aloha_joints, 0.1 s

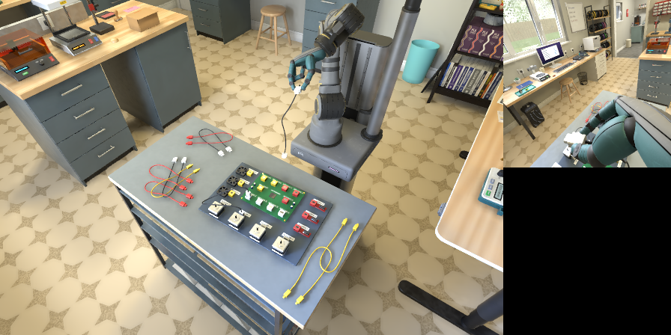R joints -41 -33 -6 99 134 -79 -57, 378 40 1300, 71 34 -62, 31 -94 -16, 6, tips 13 27 104, 13 53 105, 6 37 53. Torso joints 511. Base. Camera 1006 405 1758, -51 -45 -73, -62 78 -5
[-0.709, -0.568, -0.110, 1.733, 2.333, -1.378, -1.002, 0.07, 0.013, 0.027, 0.104, 0.013, 0.053, 0.105, 0.006, 0.037, 0.053, 0.511, 0.000, 0.000, 0.000]

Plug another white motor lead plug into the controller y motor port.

[-0.668, -0.606, -0.135, 1.757, 2.290, -1.416, -1.031, 0.00, 0.014, 0.036, 0.101, 0.014, 0.043, 0.102, 0.005, 0.038, 0.053, 0.511, 0.000, 0.000, 0.000]
